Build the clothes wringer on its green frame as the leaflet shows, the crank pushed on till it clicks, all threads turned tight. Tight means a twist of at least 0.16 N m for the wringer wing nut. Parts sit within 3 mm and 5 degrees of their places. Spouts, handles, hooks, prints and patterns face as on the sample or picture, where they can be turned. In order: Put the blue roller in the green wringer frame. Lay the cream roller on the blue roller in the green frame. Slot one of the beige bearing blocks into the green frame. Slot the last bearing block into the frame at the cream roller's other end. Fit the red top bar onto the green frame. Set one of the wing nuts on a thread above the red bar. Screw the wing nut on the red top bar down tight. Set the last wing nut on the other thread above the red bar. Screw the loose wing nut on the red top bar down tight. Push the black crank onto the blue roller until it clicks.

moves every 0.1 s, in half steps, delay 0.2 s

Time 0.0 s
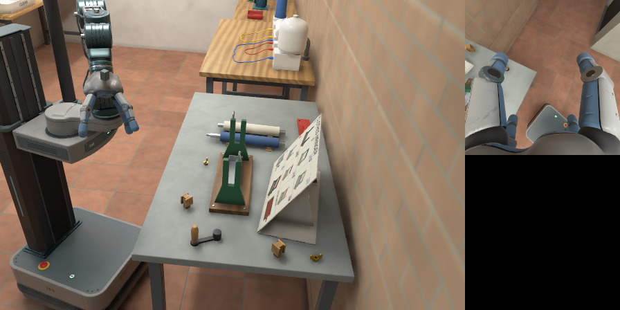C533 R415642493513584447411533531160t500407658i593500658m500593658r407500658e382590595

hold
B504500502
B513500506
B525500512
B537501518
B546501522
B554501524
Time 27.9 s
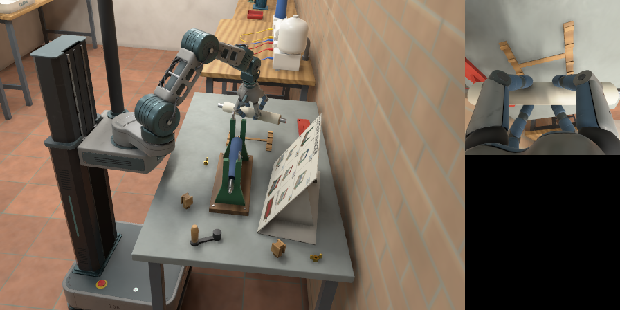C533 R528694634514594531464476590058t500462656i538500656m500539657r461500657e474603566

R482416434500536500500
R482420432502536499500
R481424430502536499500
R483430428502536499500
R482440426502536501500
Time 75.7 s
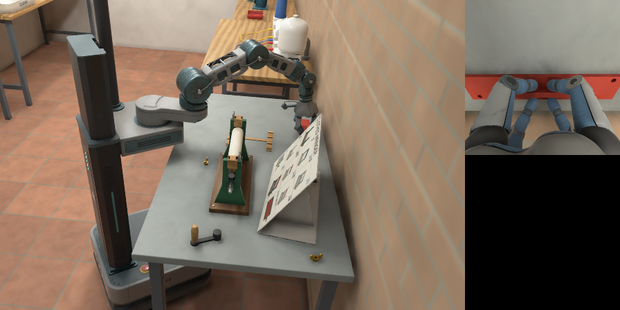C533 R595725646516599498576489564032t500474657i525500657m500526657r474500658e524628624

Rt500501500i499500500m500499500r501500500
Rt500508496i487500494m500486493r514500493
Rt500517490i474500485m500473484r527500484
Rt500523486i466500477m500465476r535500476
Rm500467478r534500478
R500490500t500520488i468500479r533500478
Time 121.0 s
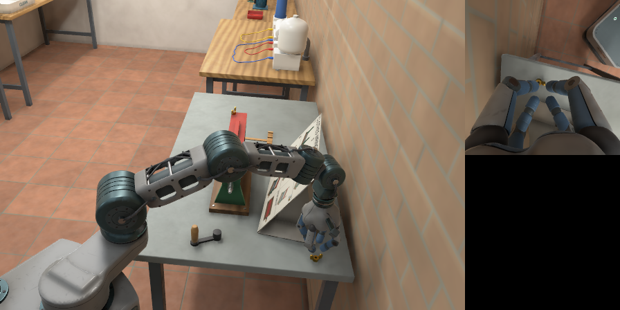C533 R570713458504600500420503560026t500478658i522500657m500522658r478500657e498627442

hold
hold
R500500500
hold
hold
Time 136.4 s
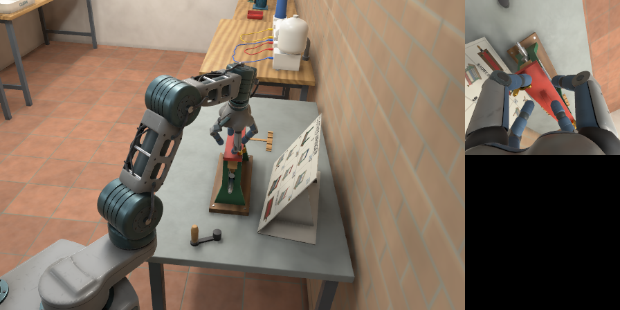C533 R505667525495596529484470594059t500459658i537500657m500537657r463500657e468596448

R518500522
R523500517t500505499
R527502507
R531500500
R531502492
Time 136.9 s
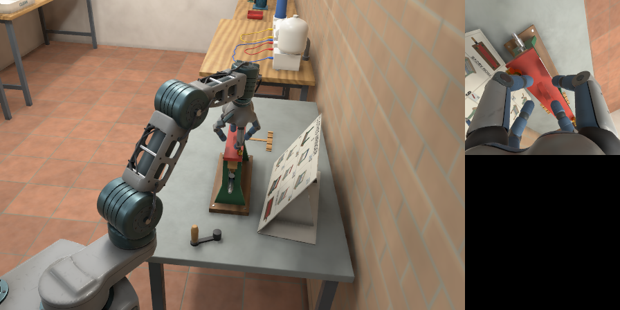C533 R507667531495596529484471594055t500463658i537500657m500537657r463500657e472601454

R531502483t500499500
R525502477t500497501
R519502472t500495501
R511504470t500494501
R500504471t500493501
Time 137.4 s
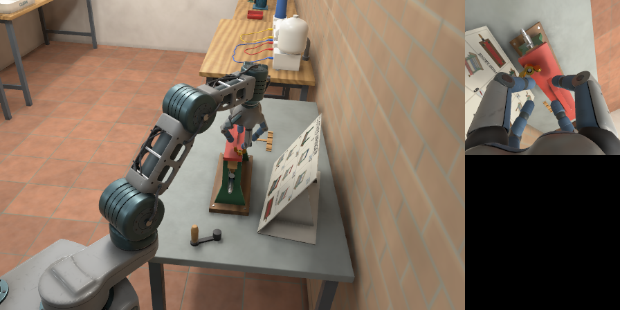C533 R514666529495595529483470594050t500468656i537500657m500537657r463500657e476603453

R491500473t500494501
R484498477t500495501
R479500483
R475500490t500498501
R472500497
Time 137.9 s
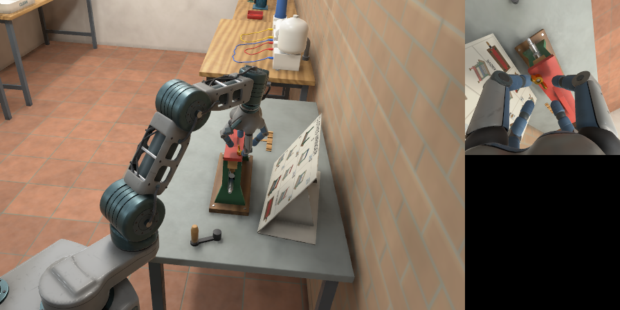C533 R513667522495595530484470594057t500461658i537500657m500537657r463500657e473599448

R474500503t500501500
R476500513
R480500520t500503499
R484500525t500503499
R491500527t500504499
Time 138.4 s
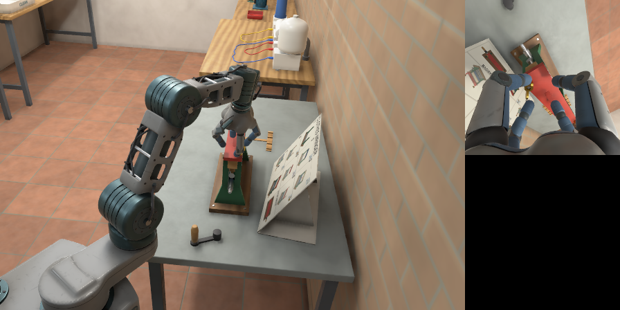C533 R506667522495595529484470594059t500459658i537500657m500537657r463500657e468596447

R501500527t500504499
R507500525t500505499
R506500515
Rt500505499
hold
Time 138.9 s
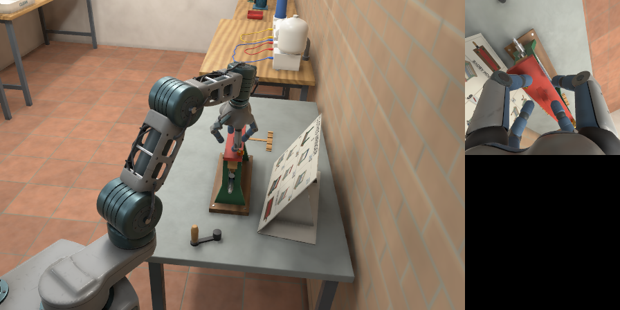C533 R505667529495596529484471594056t500462658i537500657m500537657r463500657e469598451

hold
R510500508
R520500513t500501500
R526500512
R528500505
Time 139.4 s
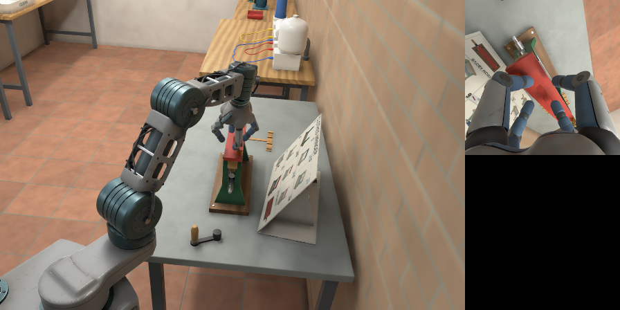C533 R506667530495596529484470594054t500464657i537500657m500537657r463500657e470599452

R530502496
R529502486t500499500
R525504479
R520504474t500496501
R511504472t500494501
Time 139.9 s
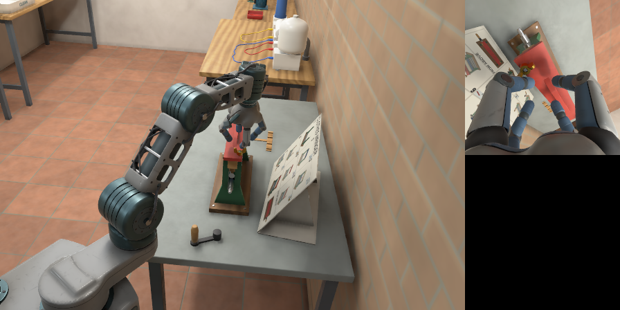C533 R513667530495595529484470594051t500467656i537500657m500537657r463500657e476603454

R502502470t500494502
R495500472t500494502
R487500476t500496501
R478500481
R474500488
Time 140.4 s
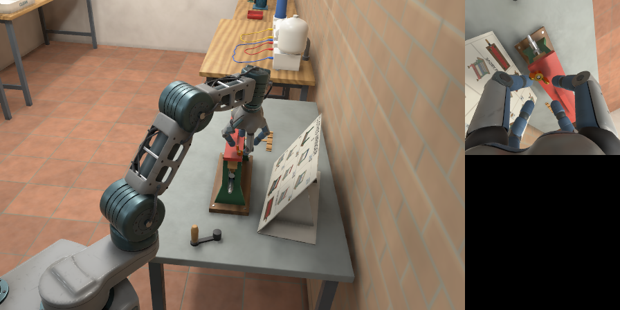C533 R514667523495595530484470594056t500462658i537500657m500537657r463500657e475600449

R474500495
R473500501
R474500511t500501500
R477500516
R483500523t500503499
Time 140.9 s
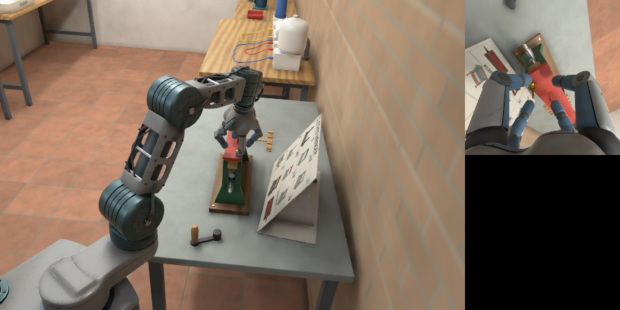C533 R508667521495595530484470594059t500459658i537500657m500537657r463500657e469596446

R490500525
R497500528t500504499
R503500526t500504499
R513500524t500505499
R520500520t500505499
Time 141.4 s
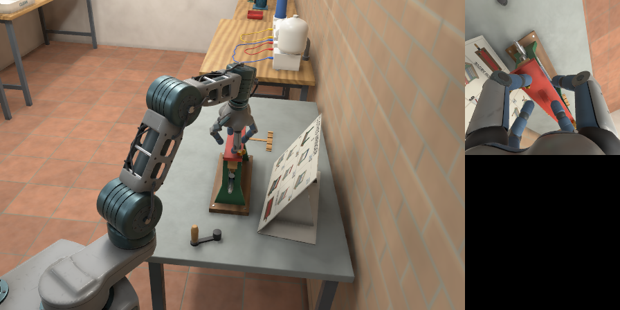C533 R505667527495596529484471594058t500460658i537500657m500537657r463500657e468597450

R526500514
R529500507
R531500498
R530502490
R528502480
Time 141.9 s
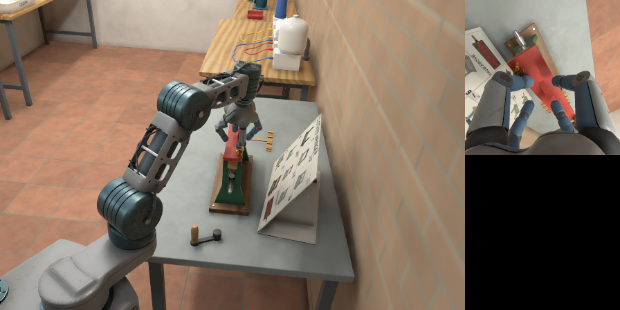C533 R509667531495596529484470594053t500465657i537500657m500537657r463500657e473602455

R522504475t500497501
R517504471t500495501
R508504469t500494502
R498502469t500493502
R489500474t500494502
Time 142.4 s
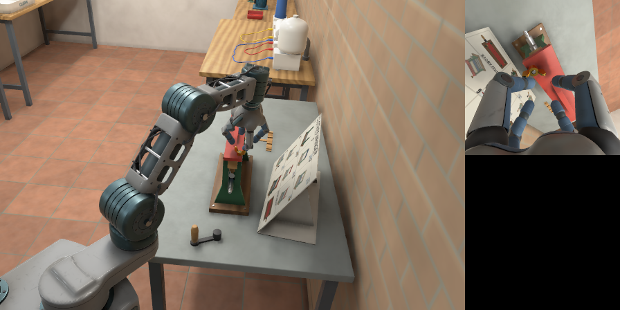C533 R514667527495595529483470594051t500467656i537500657m500537657r463500657e476602452

R482500480
R477500485
R473500493
R473500499t500499500
R473500507t500500499
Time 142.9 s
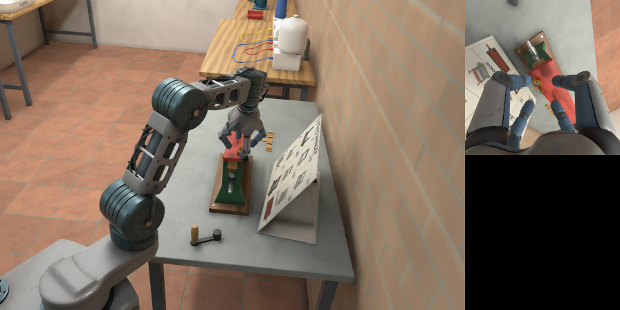C533 R511668521495595530484470594057t500461658i537500657m500537657r463500657e472597447

R477498514t500501499
R481498522t500502499
R488500524t500503499
R495500526t500504499
R501500527t500505499
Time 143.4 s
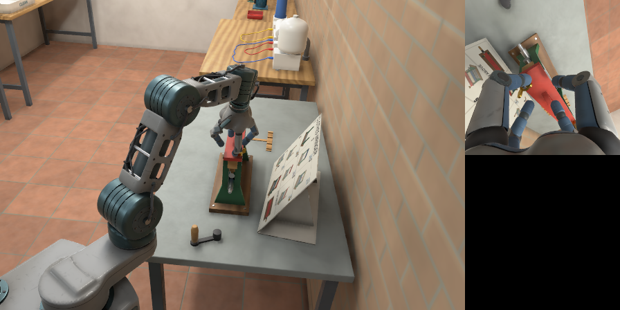C533 R505667524495596529483470594059t500459658i537500657m500537657r463500657e468596448

R507500527t500506499
R512500528t500509499
R516502527t500511498
R519502524t500515497
Rt500517497
